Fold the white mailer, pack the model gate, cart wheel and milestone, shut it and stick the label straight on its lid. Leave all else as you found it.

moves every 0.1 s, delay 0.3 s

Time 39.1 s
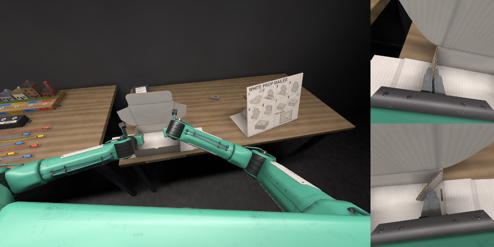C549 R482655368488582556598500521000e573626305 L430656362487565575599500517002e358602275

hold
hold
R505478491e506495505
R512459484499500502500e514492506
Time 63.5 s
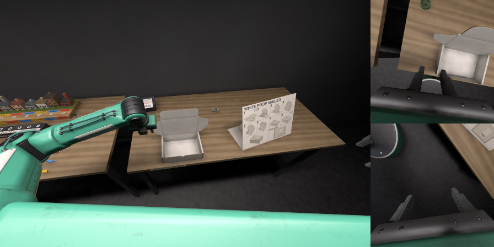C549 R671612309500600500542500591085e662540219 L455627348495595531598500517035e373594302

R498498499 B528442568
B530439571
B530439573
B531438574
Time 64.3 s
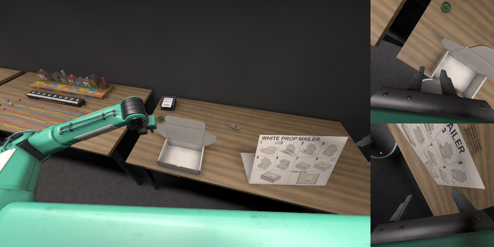C549 R670613309500600500542500591085e660540218 L454627347494595531598500517035e370594302

B520458549
B516465541
B512473532
B508482521
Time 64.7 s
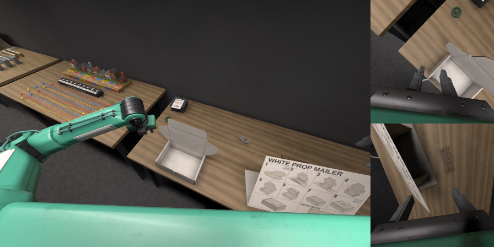C549 R670613308500600500542501591085e660539218 L454627347494595531598500517035e370594301

B504491510
hold
hold
hold
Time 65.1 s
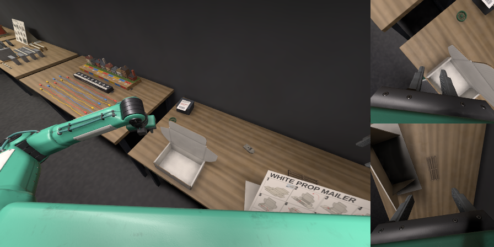C549 R670613308500600499542501591085e660539217 L454627347494595531598500517035e369594300

hold
hold
hold
hold
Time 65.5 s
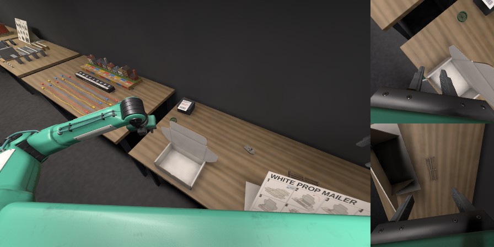C549 R670612308500600500542500591085e661539218 L455627347494595531598500517035e371594301

hold
R498522498
R497546499
R497557499
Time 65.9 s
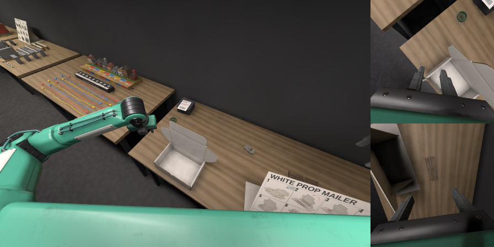C549 R670613308500600500542500591085e660539218 L455627347494595531598500517035e371594301

R498555499
R497555498
R496554497
R497554498
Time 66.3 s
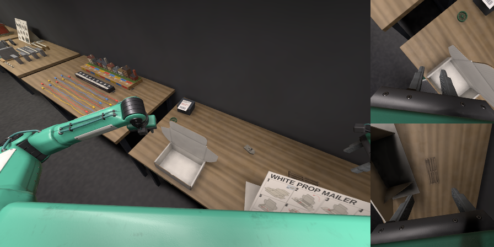C549 R670629308500600500542501591085e662542221 L455627347494595531598500517035e371594301

R497554499
R497554499
R497551498500500499500
R498530498
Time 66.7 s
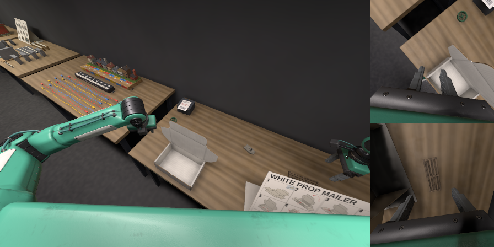C549 R669653308499600500542501591085e663550229 L455627347494595531598500517035e371594301

R499508498501500499500
hold
hold
hold
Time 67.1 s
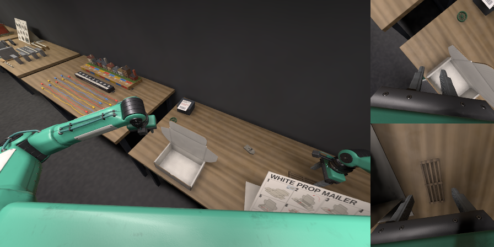C549 R668673308500600499542501591085e663560235 L454627347494595531598500517035e371594301

hold
R500499501
R500499501
hold
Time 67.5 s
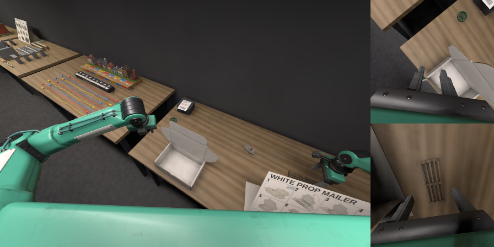C549 R668673308500600500542500591085e663560235 L455627347494595531598500517035e371594301

hold
R500517499
R501535499
R501544498
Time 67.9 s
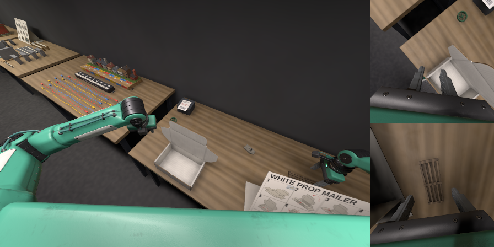C549 R669673308500600500542500591085e663560235 L455627347494595531598500517035e371594301

R502540499500499500500
R500529498
R499515499
R499505499
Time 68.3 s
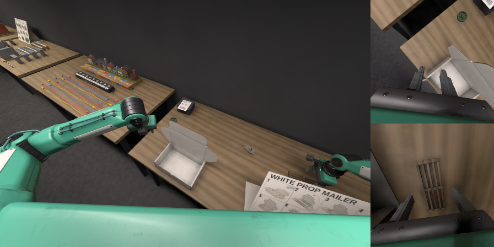C549 R669686308500600500542500591085e662568240 L455627347494595531598500517035e371594301

hold
hold
R499501499500500500496
hold
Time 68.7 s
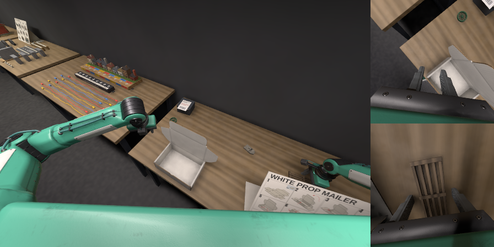C549 R670694308500600500541500591085e661574242 L455627347494595531598500517035e371594301

R499501499500500499496
hold
R499501499500500500496
hold
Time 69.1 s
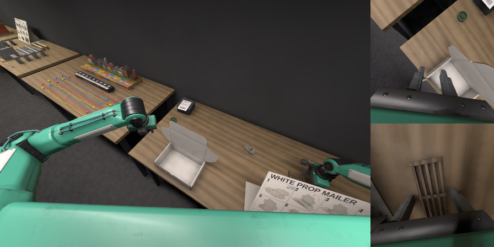C549 R670694308500600500541500591081e661574242 L455627347494595531598500517035e371594301

R499501499501500500496
hold
R499501499500500500496
hold
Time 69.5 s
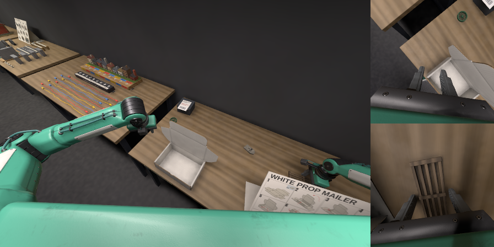C549 R670694308500600500541500591073e661574243 L455627347494595531598500517035e371594301

R500501499500500499496
hold
R500501499500500500496
hold
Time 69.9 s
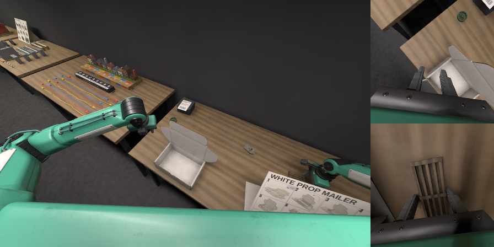C549 R670694308500600500541500591065e661574242 L455627347494595531598500517035e371594301

R500501499500500500496
hold
R500497499
R500481499
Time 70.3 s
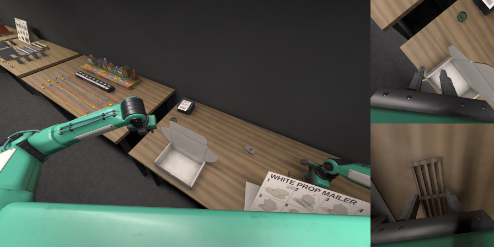C549 R670694308500600500541500591057e661574243 L455627347494595531598500517035e371594301

R499465500
R499471499
R498488499
hold
hold
